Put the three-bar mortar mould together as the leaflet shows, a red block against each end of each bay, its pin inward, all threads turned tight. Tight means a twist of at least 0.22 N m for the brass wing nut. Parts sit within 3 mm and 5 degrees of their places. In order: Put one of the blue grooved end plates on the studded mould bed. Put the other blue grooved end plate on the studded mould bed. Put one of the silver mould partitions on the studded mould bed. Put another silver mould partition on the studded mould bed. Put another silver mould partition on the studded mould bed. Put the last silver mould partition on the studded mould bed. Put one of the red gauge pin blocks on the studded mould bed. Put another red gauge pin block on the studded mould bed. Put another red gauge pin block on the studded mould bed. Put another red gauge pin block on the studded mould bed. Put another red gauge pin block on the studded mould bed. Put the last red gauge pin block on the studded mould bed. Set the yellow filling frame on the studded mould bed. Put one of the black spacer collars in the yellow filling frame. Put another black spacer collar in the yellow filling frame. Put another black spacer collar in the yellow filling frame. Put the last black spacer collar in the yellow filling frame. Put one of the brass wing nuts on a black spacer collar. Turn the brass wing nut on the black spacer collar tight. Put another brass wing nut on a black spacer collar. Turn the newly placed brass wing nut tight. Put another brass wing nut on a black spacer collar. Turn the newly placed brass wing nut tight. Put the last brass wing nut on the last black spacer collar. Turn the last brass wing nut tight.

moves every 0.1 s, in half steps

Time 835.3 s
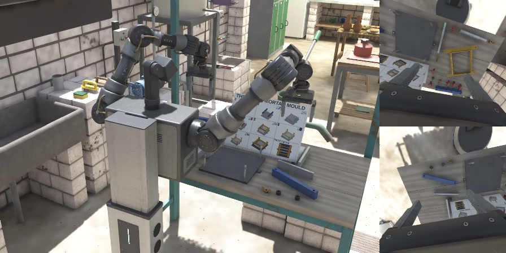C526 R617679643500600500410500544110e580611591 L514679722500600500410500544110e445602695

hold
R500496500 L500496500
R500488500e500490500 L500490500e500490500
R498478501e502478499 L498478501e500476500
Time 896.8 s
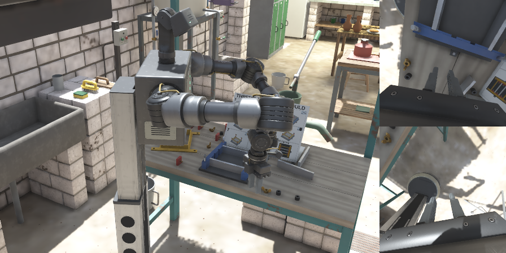C526 R562717564500600500547500412032e560616509 L594745665500600500540500592024e580649713

B524498433
R500500500 B521498440
B519499448
B516499456
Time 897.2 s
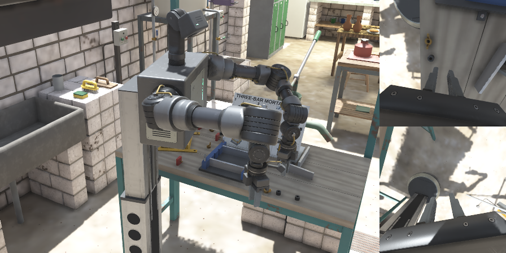C526 R559717542500600500527500404032e547616492 L611745634500600500559500581024e605649688

R499498504 B513499466
B509499475
L499498504 B505499486
L497498505
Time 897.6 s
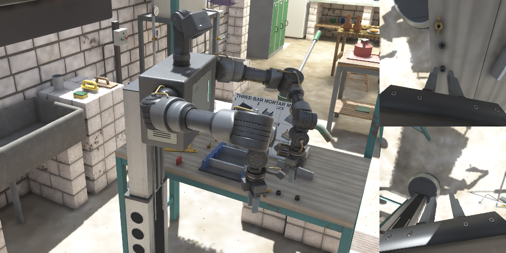C526 R557717535500600500519500402032e541616486 L616745622500600500565500576024e614649677

R499498504
hold
hold
hold
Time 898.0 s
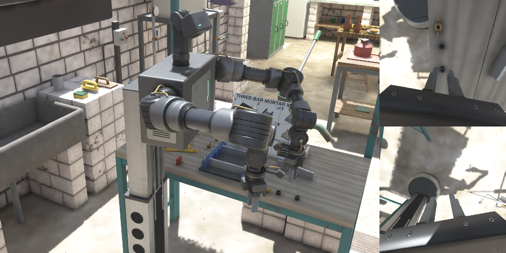C526 R556717536500600500519500402032e541616486 L615744623500600500565500576024e614649677

L507492519 B500500500
L514486544
L524486572
L530494591
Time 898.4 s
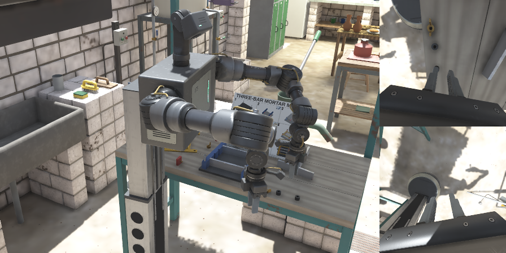C526 R556717535500600500519500402032e541616486 L618742631500600500565500576024e613647685

L535502602
L537508604e481490582
L537512602e478488579
L537514602
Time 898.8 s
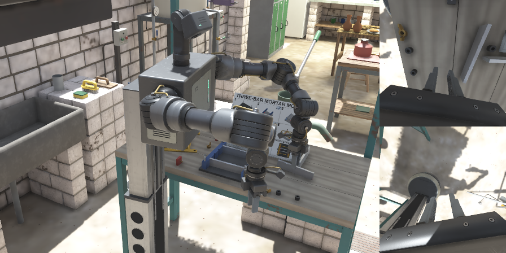C526 R557717536500600500519500402032e541616486 L626744653500600500565500576024e610645703

L534520599
L531526591
L524534570
L517532545
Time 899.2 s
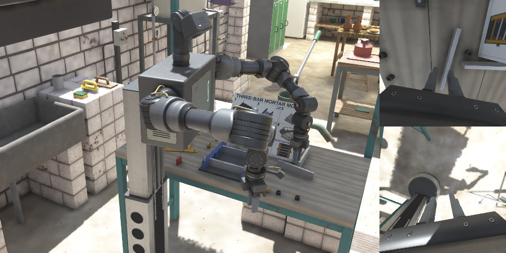C526 R556717536500600500519500402032e541616486 L632748670500600500565500576024e605646714

L508520521
hold
hold
hold
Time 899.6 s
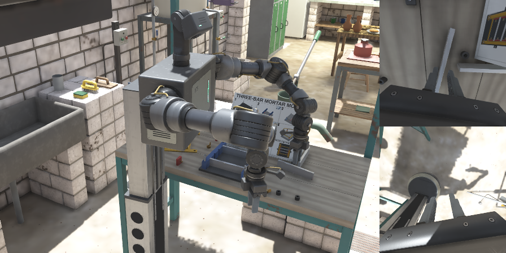C526 R557717535500600500519500402032e541616486 L633752674500600500565500576024e604648715

hold
L498516501
L498532501
L498544501
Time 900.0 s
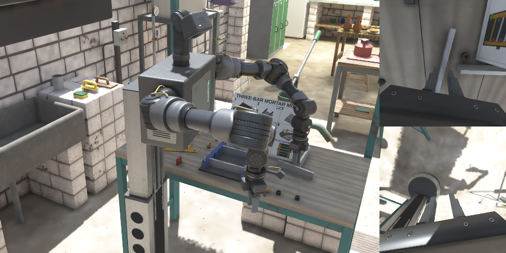C526 R556717536500600500519500402032e541616486 L633755674500600500565500576024e604650714

L500544500e503520482
L500540500
L500532500
L498520499
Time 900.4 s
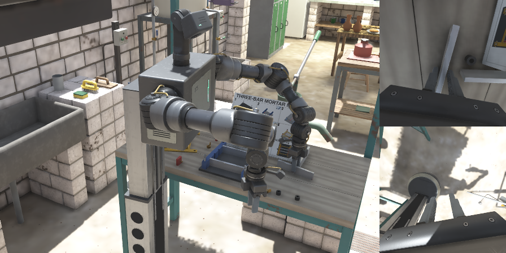C526 R557717536500600500519500402032e541616486 L633762674500600500565500576024e604654711

hold
L500500500
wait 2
L500500500500498500476
hold
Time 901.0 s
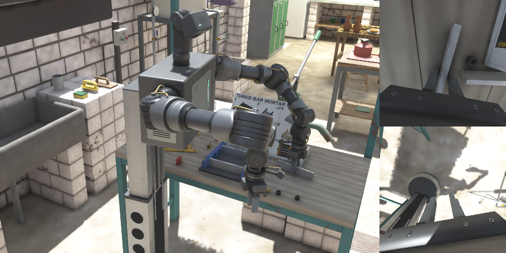C526 R556717536500600500519500402032e541616486 L633764674500600500565500576024e604655711

hold
hold
hold
hold
L500490500
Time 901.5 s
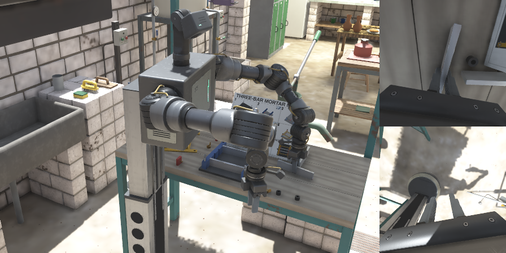C526 R557717536500600500519500402032e541616486 L633764674500600500565500576012e604655711

L500476500
L500456500
L499438498
L482426503
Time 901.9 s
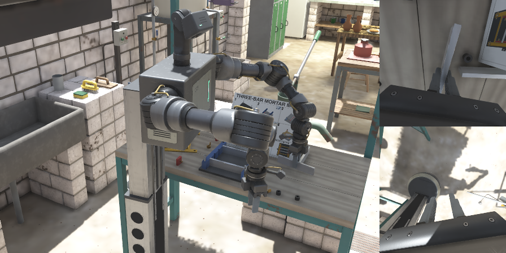C526 R557717536500600500519500402032e541616486 L633757674500600500565500576012e604651713

L454426515500496500500
L424442525501494502500
L409462531501494502500e467478559
L403472533500492500500e464482556
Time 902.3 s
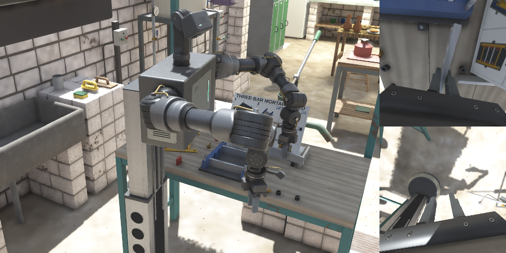C526 R557717536500600500519500402032e541616486 L617745680500600500561500579012e599644725

L401480532500492500500e460488557
L400484530500492500500e457494555
L397488533501492502500e456500550
L399490532501492502500e457498547
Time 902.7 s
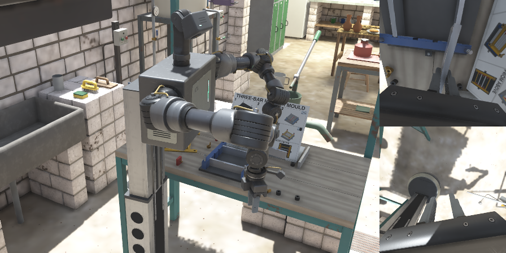C526 R557717536500600500519500402032e541616486 L597743686500600500556499583012e590643737

L398492535499492502500e454500542
L399496532499492502500e453502540
L399500532500492500500e452504538
L403504531500492500500e453504532
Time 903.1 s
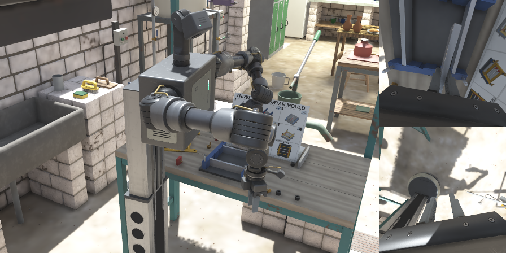C526 R557717536500600500519500402032e541616486 L578743692501600500552500585012e580643746

L407512530501492502500e457506531
L424518525501494502500e465508522
L447524519501496502500e475510515
L468520511e486508508
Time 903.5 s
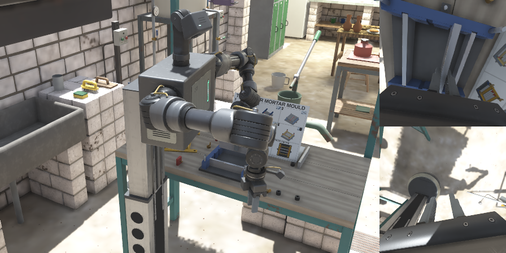C526 R556717536500600500519500402032e541616486 L562748698500600500548500588012e573645751

Le495502504
hold
hold
hold
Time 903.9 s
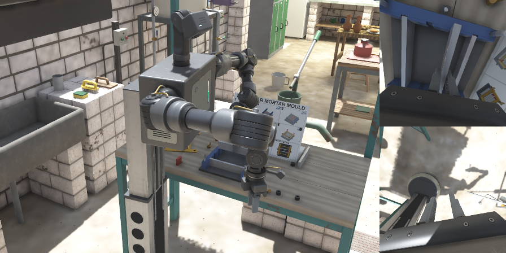C526 R557717536500600500519500402032e541616486 L561749698500600500548500588012e572646751

L498496501
hold
L500500500
L499504498499500498500
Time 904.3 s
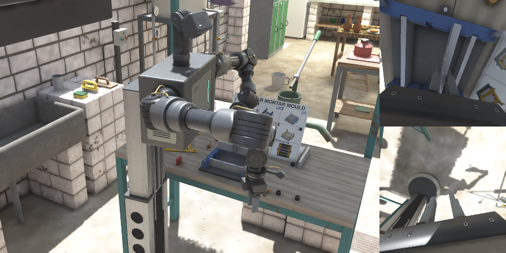C526 R557717536500600500519500402032e541616486 L561749698500600500548500588012e572646751

L499508498
L500508500
L500510500
L500516500
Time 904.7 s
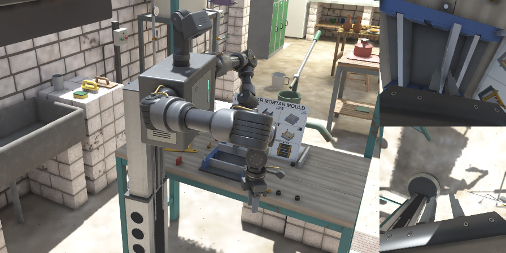C526 R557717536500600500519500402032e541616486 L561753698500600500548500588012e572647751

L498514501
L498504501
hold
hold
hold
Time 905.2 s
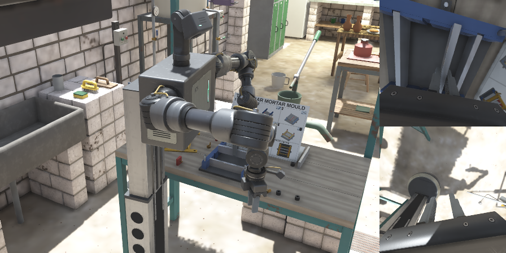C526 R557717536500600500519500402032e541616486 L561754698500600500548500588012e573648750

L499508498
L499520498
L498526501
L498522501
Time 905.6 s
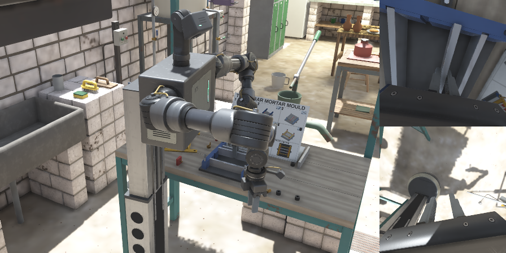C526 R557717536500600500519500402032e541616486 L561759698500600500548500588012e574651749

L498514499
L499508498
hold
hold
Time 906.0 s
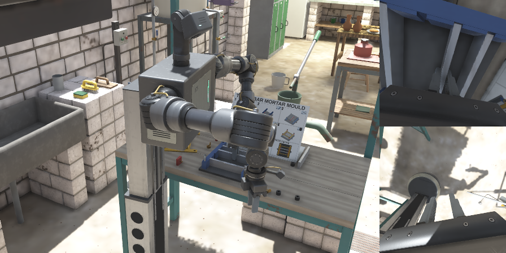C526 R556717536500600500519500402032e541616486 L561761698501600500548500588012e574652748

hold
L500502500500500500510
L498502501500500500508
hold
hold
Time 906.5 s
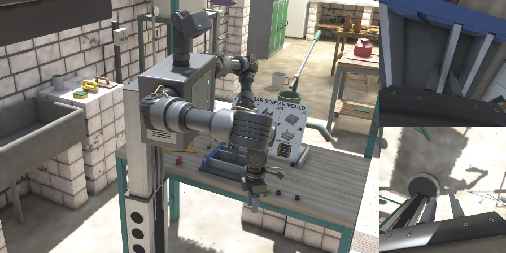C526 R556717536500600500519500402032e541616486 L561761698500600500548500588020e574652748

L501496502
L500474500
L502448499
L504424499501502502500
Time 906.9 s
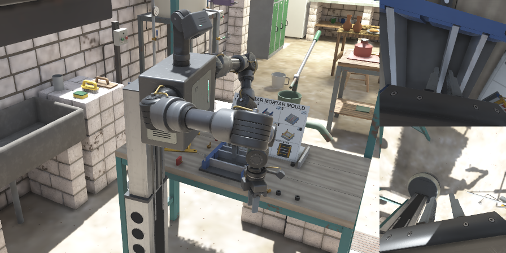C526 R557717536500600500519500402032e541616486 L561756698501600500548500588020e573650750

L513412501501508502500
L549428499503526503500
L585456499506546507500e536474480
L608480501508558508500
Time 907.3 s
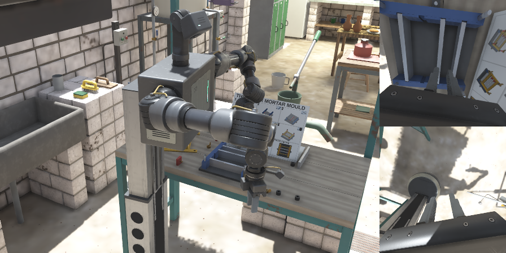C526 R556717536501600500519500402032e541616486 L570742698498600501563500578020e574642750

L616490501510560507500
L614498499510560506500
L614500499510560506500
L610502501509558504500
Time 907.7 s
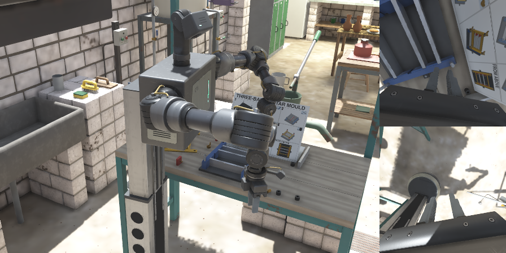C526 R557717536500600500519500402032e541616486 L591741698495600508587500549020e585641742

L614506499511560501500e555498443
L615510501511560501500e552496442
L616512499512560499500
L614514499512560499500
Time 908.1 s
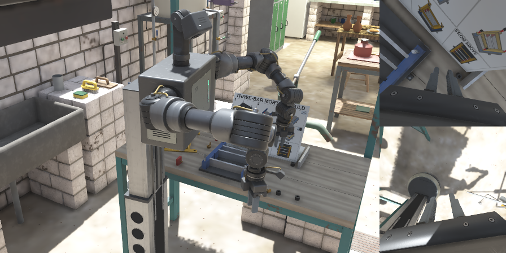C526 R557717536500600500520500402032e541616486 L618743698499598518600500502020e596641730

L612518500512560497500
L608522501509556495500
L602526501509552495500
L581530500507542496500
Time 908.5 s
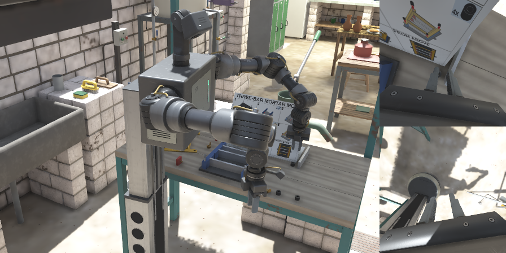C526 R556717536500600500519500402032e541616486 L641747698509597523593501463020e603644718

L554530500505530496500e516512467
L527520501
L509506502501504498500
L498500501
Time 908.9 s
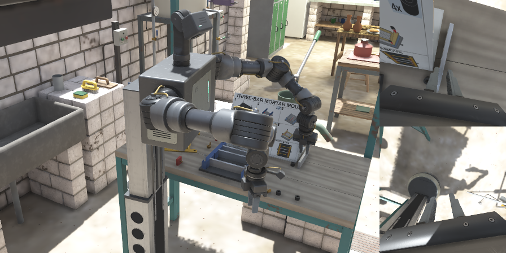C526 R557717536500600500519500402032e541616486 L649751698513596524587501451020e605645713

hold
hold
hold
L498518501
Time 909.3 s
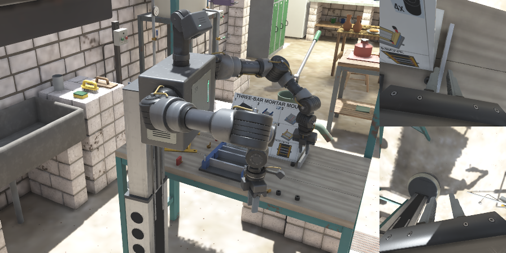C526 R556717536500600500519500402032e541616486 L648751698514596524587500451020e605645714

L498534501
L498544499
L500544500
L500540500
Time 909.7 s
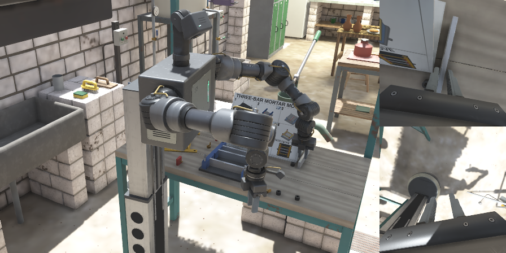C526 R556717536500600500519500402032e541616486 L648759698513596524587500451020e605651711

L500534500
L499520498
hold
hold
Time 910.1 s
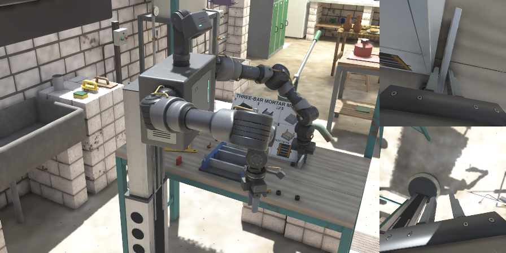C526 R557717536500600500519500402032e541616486 L648764698513596524587500451020e605654709

hold
hold
L500500500500500500480
hold
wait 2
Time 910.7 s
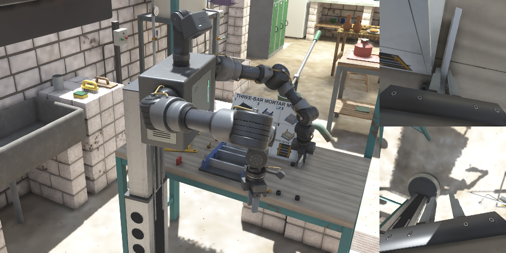C526 R556717536500600500519500402032e541616486 L648764698514596524587500451011e605654709

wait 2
L500494500
L499488498
L496474495
L493460491
